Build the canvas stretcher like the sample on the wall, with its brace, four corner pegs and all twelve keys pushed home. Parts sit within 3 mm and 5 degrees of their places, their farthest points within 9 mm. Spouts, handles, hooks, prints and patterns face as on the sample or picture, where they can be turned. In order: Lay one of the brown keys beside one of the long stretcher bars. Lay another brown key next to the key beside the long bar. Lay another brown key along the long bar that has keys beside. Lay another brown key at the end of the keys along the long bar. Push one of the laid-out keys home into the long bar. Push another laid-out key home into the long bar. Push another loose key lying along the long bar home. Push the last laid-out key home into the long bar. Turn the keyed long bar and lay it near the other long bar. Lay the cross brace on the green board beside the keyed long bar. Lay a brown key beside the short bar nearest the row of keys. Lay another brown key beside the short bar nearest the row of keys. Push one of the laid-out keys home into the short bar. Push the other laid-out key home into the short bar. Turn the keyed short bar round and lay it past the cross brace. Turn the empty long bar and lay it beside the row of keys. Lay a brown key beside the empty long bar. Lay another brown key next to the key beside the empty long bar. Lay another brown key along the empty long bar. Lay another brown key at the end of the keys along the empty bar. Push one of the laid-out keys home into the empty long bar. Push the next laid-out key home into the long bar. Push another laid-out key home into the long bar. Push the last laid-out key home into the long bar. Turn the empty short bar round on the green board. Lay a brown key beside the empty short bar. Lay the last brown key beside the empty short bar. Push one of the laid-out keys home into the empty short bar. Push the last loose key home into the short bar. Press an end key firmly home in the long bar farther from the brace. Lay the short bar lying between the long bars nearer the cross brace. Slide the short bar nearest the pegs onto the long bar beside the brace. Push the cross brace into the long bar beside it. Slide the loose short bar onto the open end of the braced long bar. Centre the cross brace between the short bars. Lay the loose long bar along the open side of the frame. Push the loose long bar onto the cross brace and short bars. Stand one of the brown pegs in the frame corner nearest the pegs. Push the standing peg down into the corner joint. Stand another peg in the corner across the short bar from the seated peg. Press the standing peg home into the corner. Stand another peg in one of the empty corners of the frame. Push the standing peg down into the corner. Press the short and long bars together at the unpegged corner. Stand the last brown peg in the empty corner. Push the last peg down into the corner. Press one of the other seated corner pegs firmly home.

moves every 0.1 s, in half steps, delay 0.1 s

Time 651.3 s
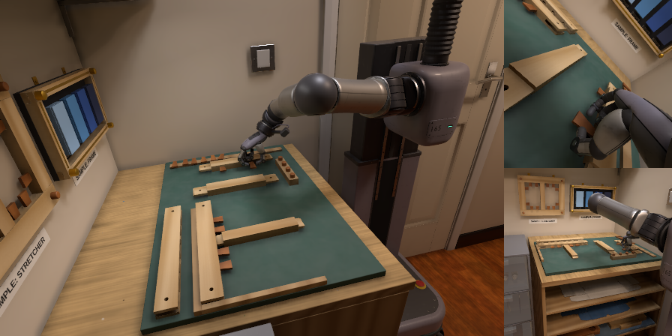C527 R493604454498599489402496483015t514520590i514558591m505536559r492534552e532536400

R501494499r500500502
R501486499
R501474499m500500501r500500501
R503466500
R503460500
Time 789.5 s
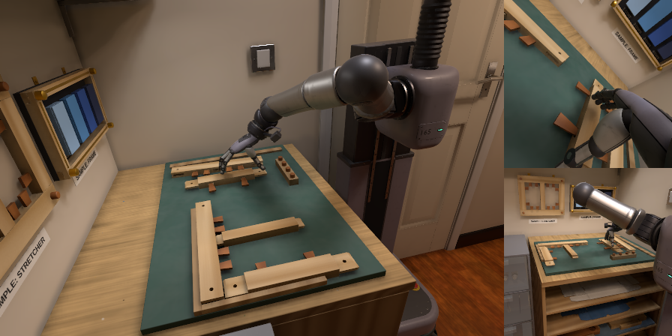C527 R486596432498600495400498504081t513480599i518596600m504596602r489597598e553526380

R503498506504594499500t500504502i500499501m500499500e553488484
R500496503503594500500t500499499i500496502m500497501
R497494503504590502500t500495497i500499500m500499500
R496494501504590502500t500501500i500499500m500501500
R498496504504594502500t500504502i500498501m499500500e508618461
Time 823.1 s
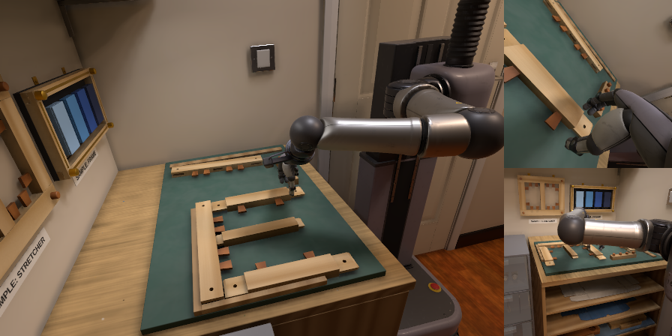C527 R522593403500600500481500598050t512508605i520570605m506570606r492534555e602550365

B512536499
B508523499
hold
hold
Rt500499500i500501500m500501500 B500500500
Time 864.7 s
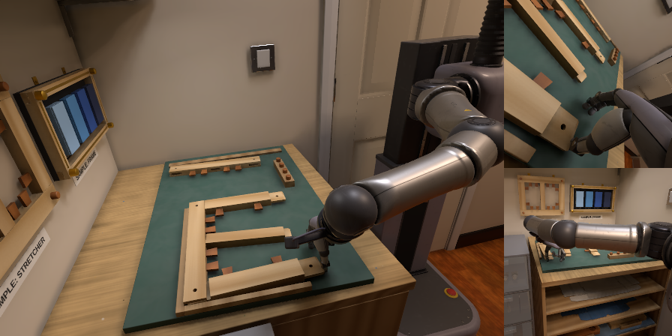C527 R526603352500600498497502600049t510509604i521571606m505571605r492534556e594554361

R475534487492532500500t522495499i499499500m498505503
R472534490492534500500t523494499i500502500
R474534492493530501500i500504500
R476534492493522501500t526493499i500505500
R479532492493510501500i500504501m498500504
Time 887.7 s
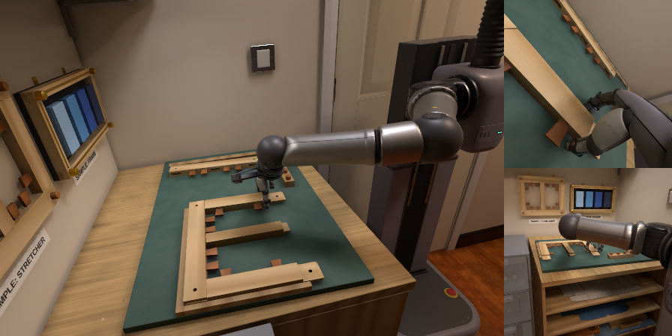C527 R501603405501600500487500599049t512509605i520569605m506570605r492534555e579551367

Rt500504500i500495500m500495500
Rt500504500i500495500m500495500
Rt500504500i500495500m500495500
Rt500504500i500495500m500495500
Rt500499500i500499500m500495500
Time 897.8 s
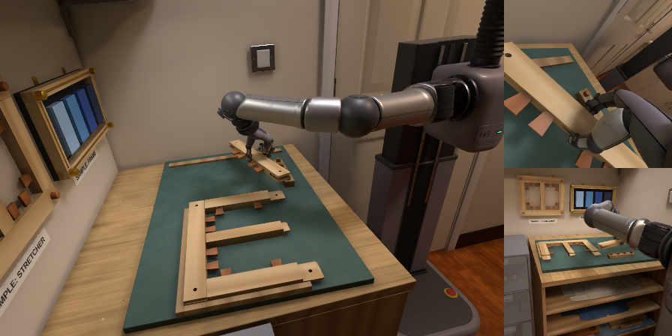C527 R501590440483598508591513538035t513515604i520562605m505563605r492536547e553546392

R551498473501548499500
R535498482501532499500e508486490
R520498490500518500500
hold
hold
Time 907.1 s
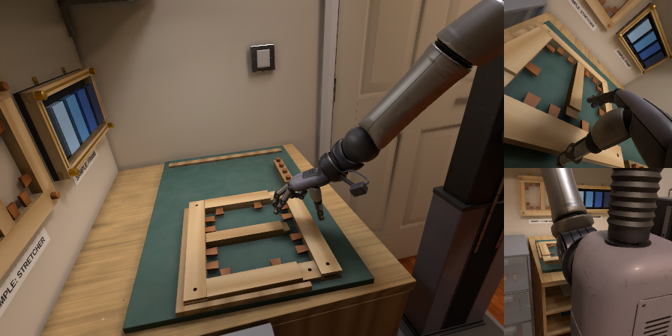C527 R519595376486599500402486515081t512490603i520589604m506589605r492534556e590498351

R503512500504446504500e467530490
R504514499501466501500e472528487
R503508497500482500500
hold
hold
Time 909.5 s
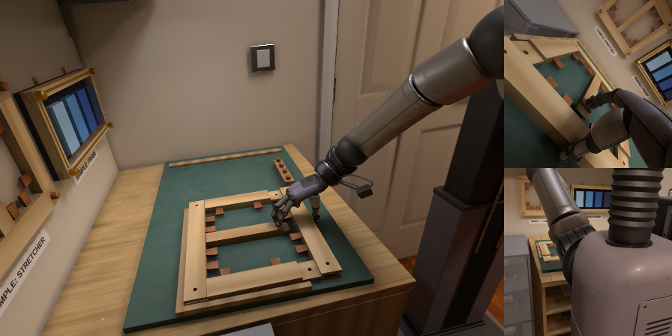C527 R518601377482598498403481485078t513495605i520585605m505587604r492534555e581511343

R494514497500500497500t502541497i499480502m500479500
R493514495499500499500t505550492i498475501m499474499r500500498e492522485
R490516495r500500498e491524484
R493518495500500497500t502490499i501497499m500493501r500500503e491526484
R490520495500500497500t501485498i501495497e489522488
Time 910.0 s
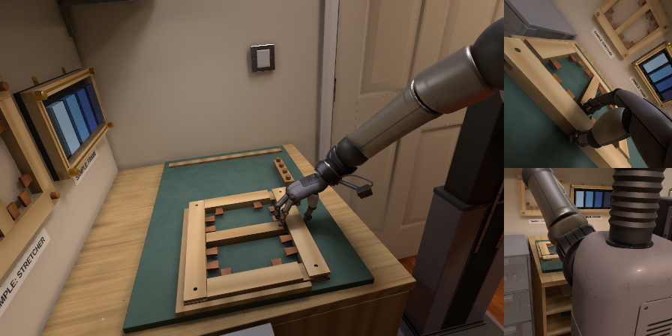C527 R518601377479598497404478485036t512523606i519575607m505568604r492534552e580513340

R492520497501500499500t501476497i501499497m501507501e490518492
R493518495t500492498i501495497m500505501
R497512497500500497500t499494500i501502499m500513502
R499506496499500499500i501503500m500515503
R500500497499500501500t500497501i500506501m501519503
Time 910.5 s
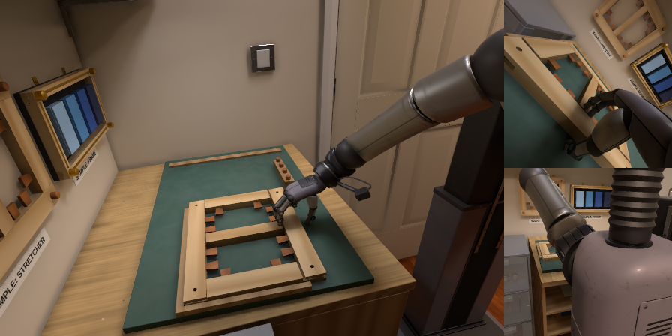C527 R516601377476597497404476485052t513504604i520572604m505566603r492534555e579516338

R500498497498498504500m501520502
R499498499t500499500i499502501m501522501
Rm501516500
R503496500m500496500
Rm500490500
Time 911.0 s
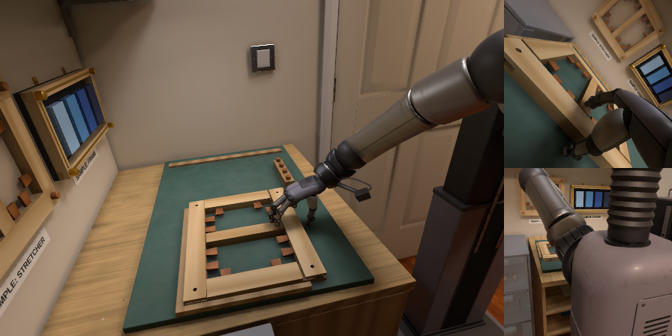C527 R516601376475597496405475484070t513500605i520578605m506588605r492534555e579516338

hold
hold
R496498498500500503500t500505500i500495500m500495500
R492498497500500506500m500495500
R492502497500500503500t500505500m500495500
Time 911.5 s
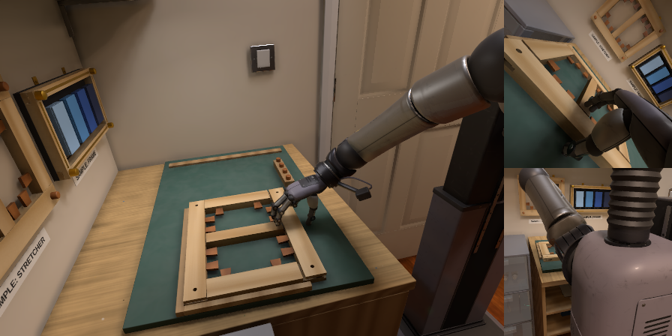C527 R516601376474597496405474484060t512503605i520575605m506576605r492534555e579516338

R493506498502500496500t500506500i500497500
R496510498502500493500t501518499i500491500m499492499r500500498
R499514499502500493500t500506500i500496500m500497500r500500499
R499516499t501515498i500491499m499490499r500500498
R499516499499500499500t499498500i500497500m500496501r500500501
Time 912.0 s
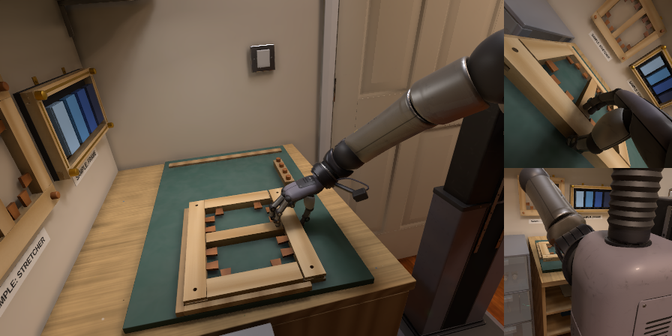C527 R515601376475597496405475484048t513511605i520570605m506572605r492534554e579516339

R496516498500500500500t500503499m500498500
R496516498500500503500t500514498i500493500m500494500r500501500
R496516498500500503500t502531493i499485499m499486498r500500498
R493516498498500504500t503537489i499482497m499483496
R490516498498500504500t504546481i498477495m499479494r500500498
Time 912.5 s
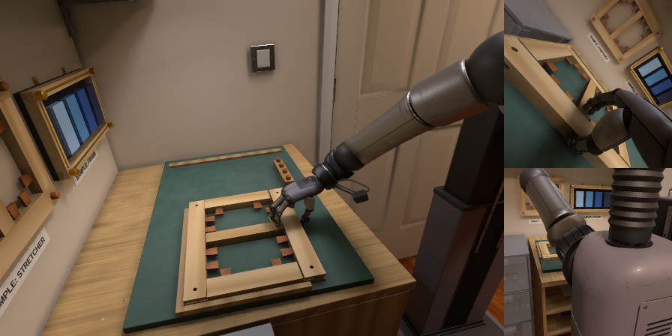C527 R514601376472596496405471484046t513511604i520569605m506570604r492534554e578517339

R489516497500500506500t505545479i498477494m500483495r500500498
Rt504540483i498481496m500490498r500500498
Rt502528491i499489498m500493498
R486512496500500497500t500509498i500499500m500497499r500500501
R489510497t500501500i500502501m500498499
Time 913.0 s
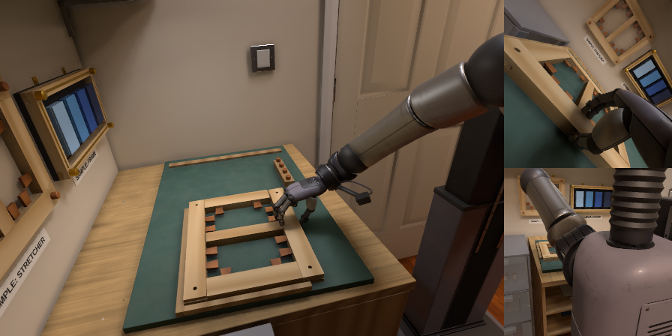C527 R515601376467594495407467485033t513515604i519560604m505561603r492534551e578518339

R492506497500500494500t500501500i500504501m500501500
R496502498t500504500i501504501m500501500
R499500499501500499500t500503500i501506501m500502500
R501498499501500501500t501499500i501510501m500505500
Ri500510501
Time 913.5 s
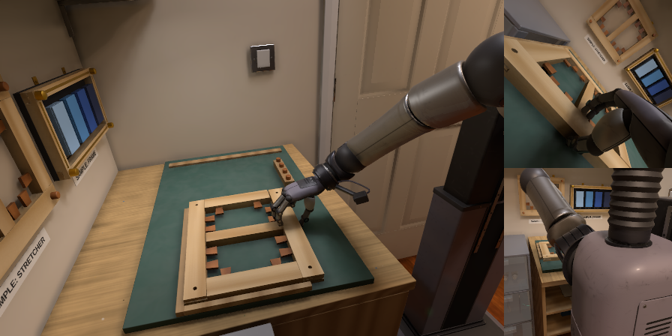C527 R514601376469595495406468485039t513510604i519562604m505561603r492534552e578517339

R503496500i500506500m500503500
Ri500499500
hold
hold
Rt500501500
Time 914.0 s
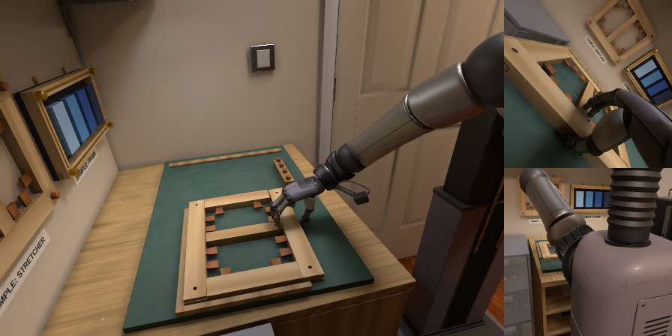C527 R514601376468595495407468485046t513508604i520568605m505565603r492534552e578517338

R505498509500504500500
R509496525499508501500t500502499
R506494554500518500500t500496500i500504500m500505501r500500501
R497496586500532497500t499496500m500507502r500500502
R486498610500542494500i500504501r500500503e473538511
R481500619499546493500m500504501e467546514
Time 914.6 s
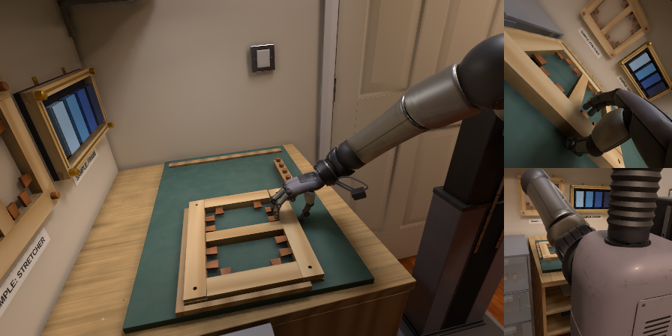C527 R514600385468595499405468496052t513506604i520572605m505570604r492534554e576520340

R480500607500542494500m500502501
R482500581502530496500
R485502552502520496500
R492506526499510493500
R495508510499504490500
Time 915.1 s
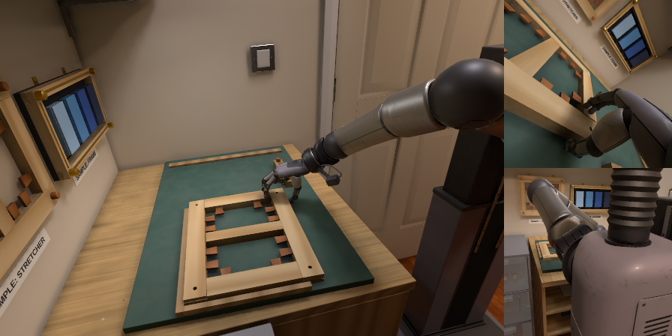C527 R510601404473596505406473518055t513505604i520573606m505573605r492534555e571526343

R500512503499502490500
R500516500499502493500t500505500m500498500
R499516499500504497500t501514500i500495500m500494500r500500499
R497516500500508500500t502526496i499488499m499488499r500500497
R496516498500510503500t503540488i498479497m499479496
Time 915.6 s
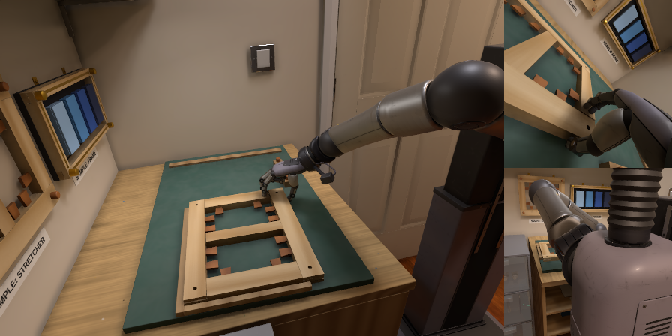C527 R510601404476597506405475520050t512510604i520572605m506573604r492534555e571526343

R496516498500510503500t505539487i498479497m499479496r500500498
R492516497501512504500t506539485i498480497m499482496r500500498
R489518497501510501500t503497500i501499500m500500501r500500503
Rt504496501
R492514497499500499500t506494501i501504501m499503502
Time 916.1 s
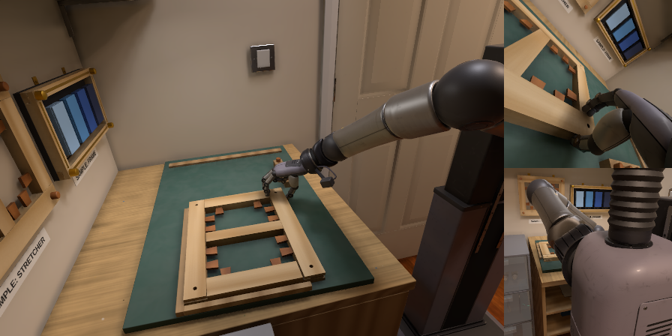C527 R510601404472596508408471526040t509514604i519565605m506567604r492534552e571526342

R497510497499494496500i501507501
R501504499500490497500t505497500i501510501m499508502
R504500499500488500500i500505500m500509502
R504498499500490503500i499501500m500510502
Rm500506501
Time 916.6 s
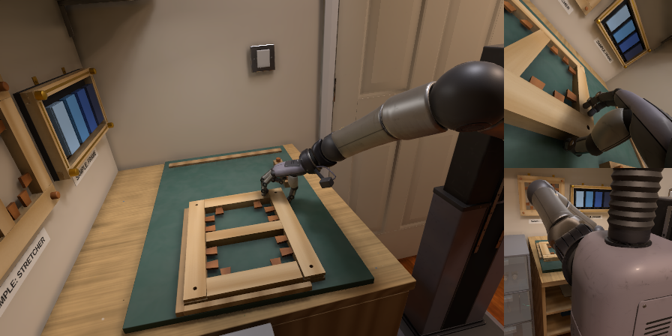C527 R509601404471595508407470523054t515505605i521573606m505570605r492534555e571526342

R506496497t500501500m500500499
Rm500497499
Rt498502500
Rm501498500
R503498500t498501500
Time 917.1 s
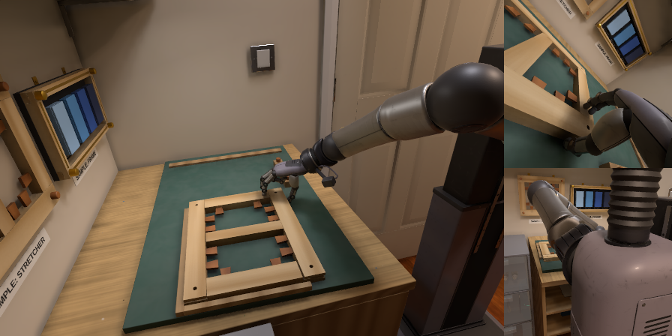C527 R509601404470595507407469521054t514506605i520572606m505573605r492534555e571526343

R507498499m500499500
R511496501
R512480495
R508466485500498497500t500496500i500504500m500505500
R503466459500490492500t500487500i500513500m500513500
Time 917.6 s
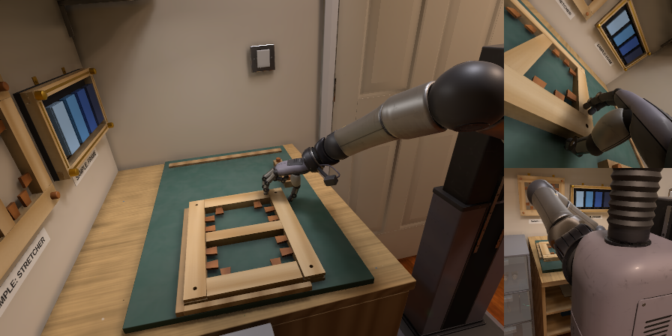C527 R511599404470595507407470521054t513506605i520573606m505573605r492534555e572525342

R502476431500480482500t500486500i500514500m500514500
R502488404500472476500
R501494388499468472500
R502496380499466472500
R502496377499466472500
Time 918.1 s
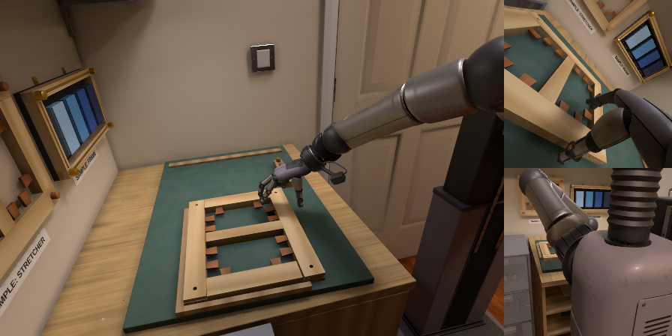C527 R511596388483599503402483506081t513492604i520585606m505586606r492534555e578518338

R502496383499468472500
R503498393500470473500
R503504419501478480500
R503512449501486489500
R503512473
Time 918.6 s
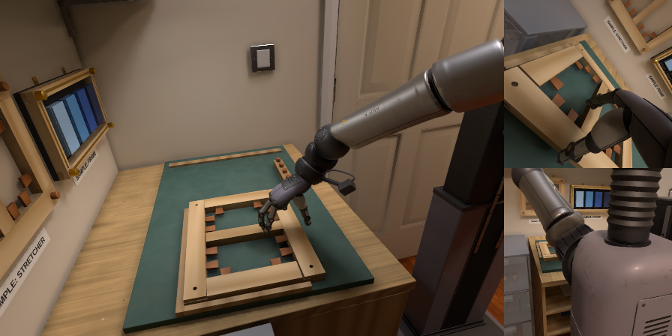C527 R512597366501600501401501485081t513492604i520585606m505587606r492534555e584513334

hold
hold
hold
hold
R506512500
R506524500
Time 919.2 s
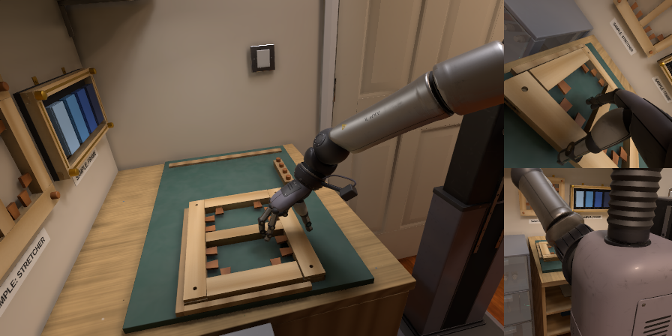C527 R512598364502600501401502484081t513492604i520585606m505587606r492534555e584513334

R506532500
R504530499t500502501i500499500m500498500
R501520499t500510502m500497500r500500499
R500510500t500502501m500498500r500499500
R497508500499500499500t500511502i501500500m500496500r500500499
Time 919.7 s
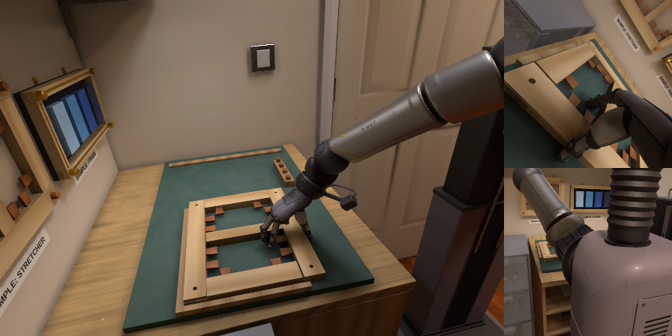C527 R512603364502600501401502484076t513494604i519581607m505584605r492534555e582515335

R497514500499500496500t500527502i500493501m500489500r500500498
R497520500500500494500t501543499i499485502m500481499
R496528498500500494500t501538500i499489501m500485500r500500498
R493534498502500493500t499493498i501510497m500507500r500500502
R492540497t498492497i501510496m500509500
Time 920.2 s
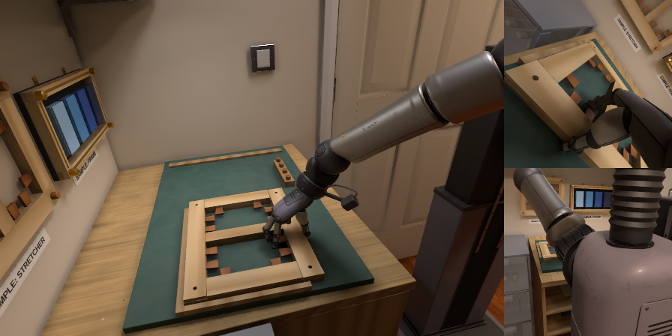C527 R513604364502600500401502484060t514503606i519576608m505574605r492534553e581516335

R490540498t498493497i501511495m500511500
R489542497t499495499i500510496m500503500
R486540496502500487500t500505500i500505499m500497500
R486538496i500502500m500496501
R486538496t501510501i500496500m500497501
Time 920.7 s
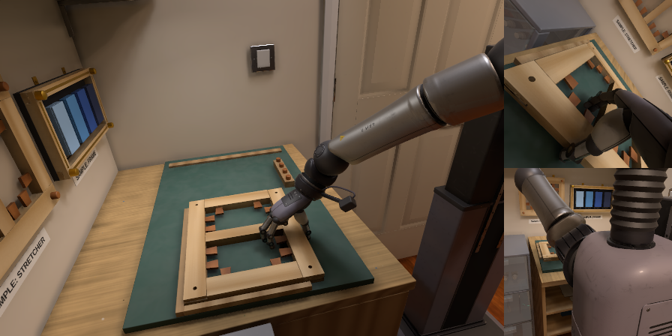C527 R511604364501600500401501484068t512495604i520573605m505578604r492534555e580517336

R486538496t501518502i500493500m500494501r500500498
R483538496504500486500t501530500i499489500m500489500
R483538496t501536499i499488500m500489500r500500497e485516511
hold
R485536495t501535500r500500498
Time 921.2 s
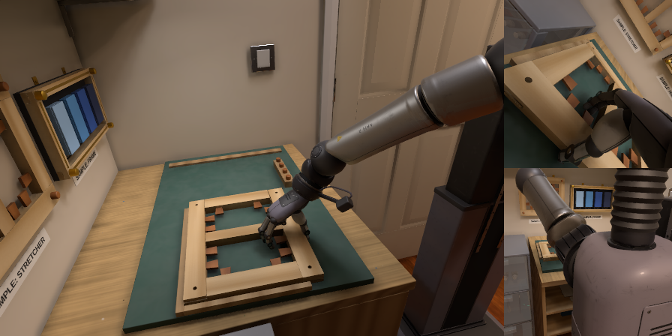C527 R510604364501600500401501484064t513493603i520570604m505569604r492534553e579518336

R489532497502500487500t500529501i499493501m500500501r500500499
R492526497502500490500t500516502i499502502m500508502r500500502
R497520497t499507501i500509501m500513501r500500504
R500516497503500492500m500513501
R501510499502500493500t499505501i500514500m500516500
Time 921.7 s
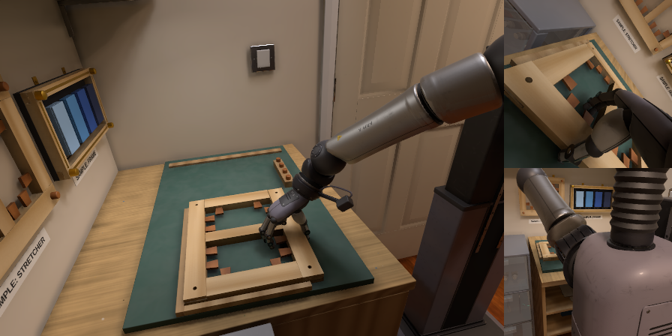C527 R510604364501600500401501484066t513493603i520571605m505572604r492534554e580517337

R504506499502500496500t499507502i500514500m500512501
R507502499500500500500t499503502i500518499m500514500
R510498499501500504500i500514497m500511500
R508496500i500502500
R507496502500500503500t501505501i500496501m500502500
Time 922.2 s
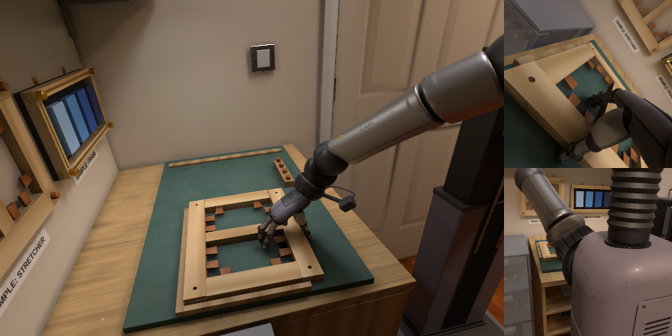C527 R511604364500600500401500484081t512493604i520591604m505592605r492534555e582515336

Ri500494501m500494500
R503498500i500497501m500493501
Ri500499500
Rm500497500
R503490500
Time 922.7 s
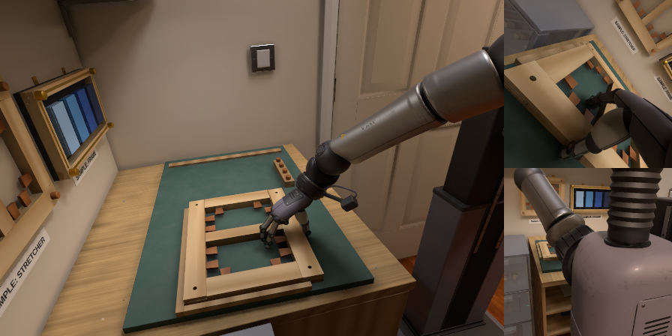C527 R512603364499600500401499484076t513496605i520584605m505585605r492534555e582515336

R504472499500504500500t500500501
R502462517501508499500
R496464549500514497500t500499500
R490474579500518497500t500497499i500502500m500502500
R485486597500520497500
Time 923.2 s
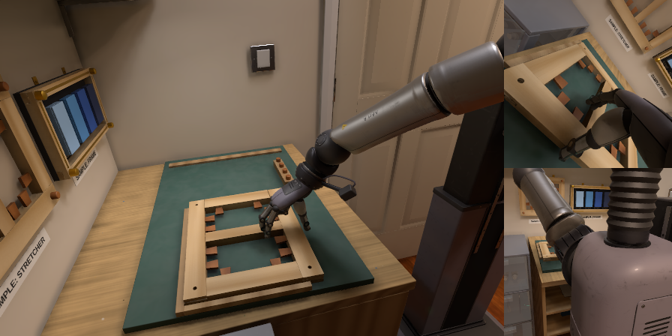C527 R511598370500600500400500490077t513495605i520585605m505585605r492534555e582513336

R486502588500518497500i500501500e461536519
R491520565e463542512
R495532537501508499500
R499536517
R500528506t500502500i500498500m500498500
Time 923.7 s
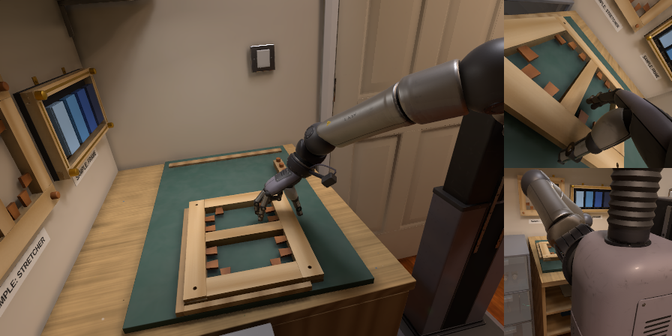C527 R509601383502600500400502499081t513493604i520586605m505586605r492534555e577519339

R499516501
R499510499
R499510499500500497500
R500516500500500494500
R501522499499500493500
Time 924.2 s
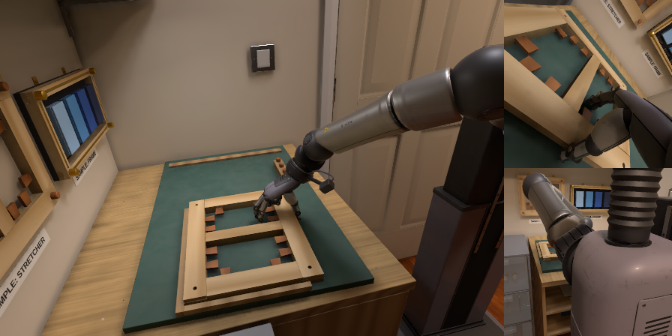C527 R508604383502600500400502499077t513494604i520584605m505584605r492534555e575521340

R501530499
R501536499499500493500
R499538499t500503501i500498500m500498502
R496538498499502490500t500504501i500497500
R493538498499504487500t500506501i500497501m500495502
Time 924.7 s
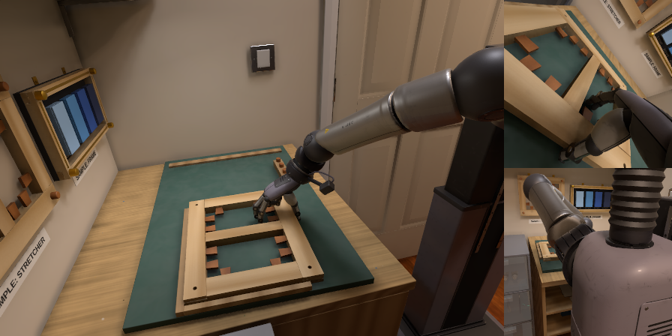C527 R508604383500600500400500499077t513494604i520584605m505583603r492534555e574523340

R492536497t501522502i499490502m500489502r500500498
R489538497498504486500t502541498i499481502m500480500
R486538496498504486500t505559489i498471500m499471497r500500497
R485538495499504484500t505551493i498476501m499477498
R478538493499504484500t506557487i497470499m499484497r500500498
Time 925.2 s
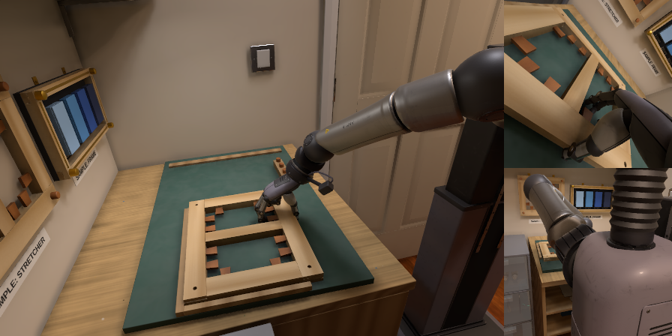C527 R508604383500600500400500502066t510498604i521582606m505569604r492534553e574523341

R478538493499504484500r500500498
Rr500500498
R482534495t506550492i498475501m500488499r500500498
R489528497501500486500t506542496i498479501m500492500r500500498
R494524497502498487500t503521501i499491501m500496500r500500499
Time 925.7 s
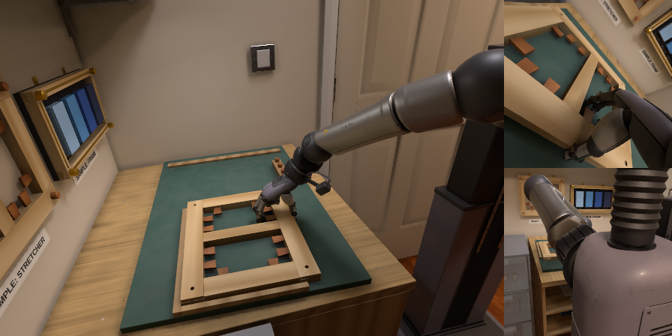C527 R507604383500600499400501503064t508498604i521581606m505569604r492534550e573524341

R500518497501496489500t500499500i500502500m500499500r500500501
R506512497500496492500t499498500i501504500m500501500
R509508498500496494500t499497500i501505500m500502500
R513502499500496497500t499500500i501503499m500500499
R516498499501496501500t500499500i500502499m500501500
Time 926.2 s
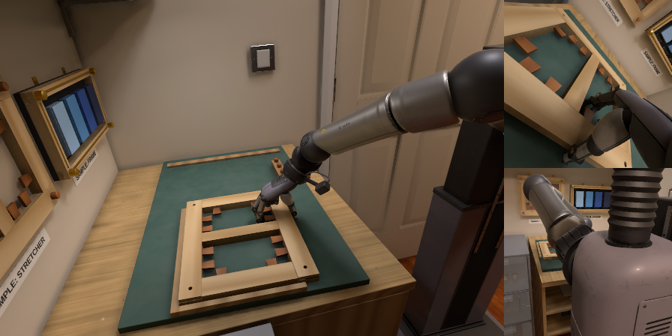C527 R507604383501600500400501501071t508494604i521584606m505571604r492534550e574523340

R516494499501496504500t500497500i500504499m500503501
Rt500498499
Rt500501500i501506498m500501500
R506496500i500501499
Ri500497500
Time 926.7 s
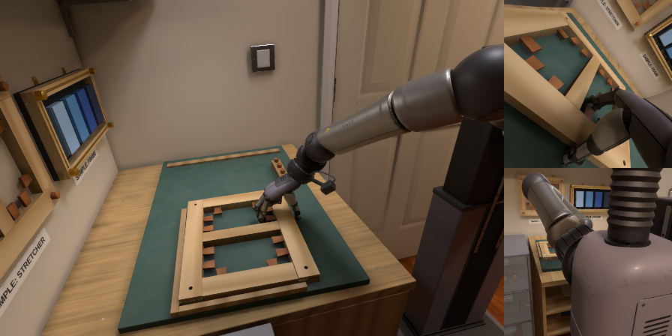C527 R508603383499600500400499499076t508494604i521587605m505577604r492534550e575521339

Rm500498499
R503496500m500497499
R499484499
R497470494499500501500m500497500
R504462472498492507500m500497500e522472491
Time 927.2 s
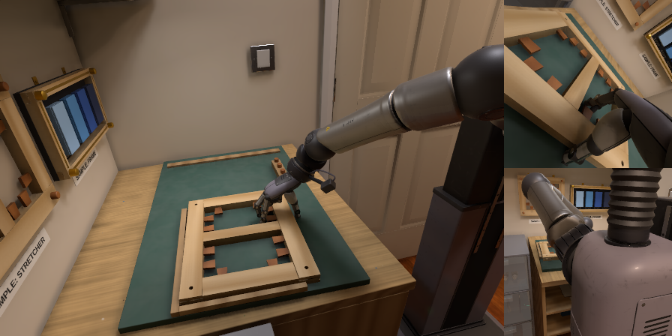C527 R508602383499600500400499499071t508494604i520581607m505575604r492534550e575521339

R515462446498484513500t505505501i499502499m500496502r500500505
R526472415496476520500t505513501i499495499m500498502
R535484393496470525500
R537492380496466528500t501505500i500496498
R539498379496464528500t500502500i500495499
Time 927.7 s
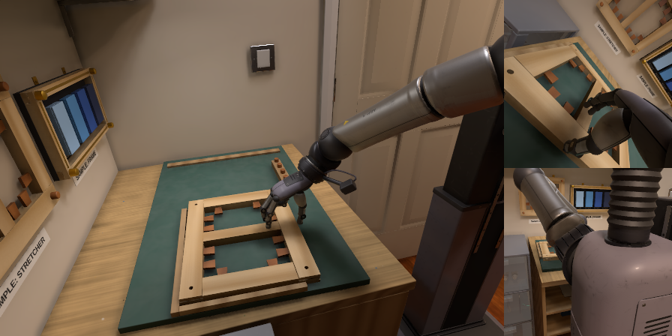C527 R512597369488599497402488486056t513505605i519576606m505572606r492534555e582514335

R537498389494464527500t500502500i500498500
R532500404495468524500m500498499
R524508425496478517500t501516499i500494500m500491499r500500498
R514516444t500503500i500499500m500498500r500499500
R507522466t501516498i500491499m500494499r500500499
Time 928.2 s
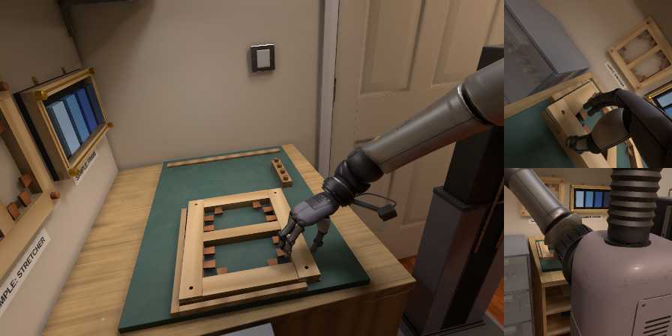C527 R517597348473596490411471466041t513515605i519570606m505566605r492534554e590513327

R504524483t500492500i500501500m500505501r500500501
R500524494502500496500t500491500
R497520497503500492500t500490500
R499516499502500490500t500496500m500502500
R503518500503500492500t500500499m501500500
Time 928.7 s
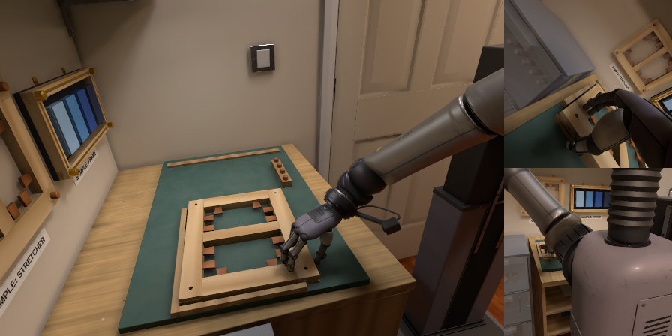C527 R517601345475596491410473465052t513506605i519570606m505570605r492534555e589514326

R499520499502498496500t501513499i500495499m500494499r500500499
R496518498500496497500t502527496i499487499m500486498r500500498
R494518500499494501500t503539488i499479496m500478495r500500497
R494518500497492503500t505547478i498472494m500473492
R492520500498492504500r500500498
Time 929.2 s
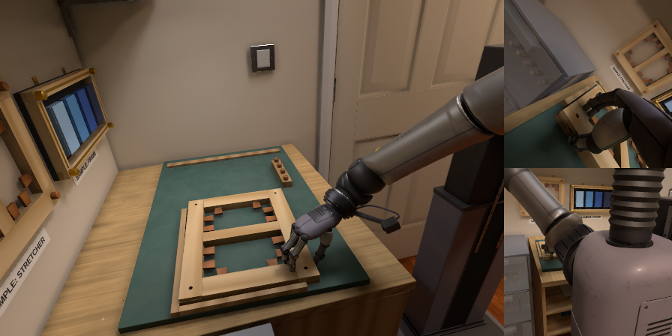C527 R518601346473596489412471463034t515516604i519564605m505562603r492534553e588515327

R487520498498490504500t503543480i498477494m499480494r500500498
R486520496t501536486i499482496m500483495r500500498
Rt500525492i500488497m500489497
R489516497503502497500t500510498i500497499m500497499r500500501
R492512497503504494500t499502500i500501500m500501500
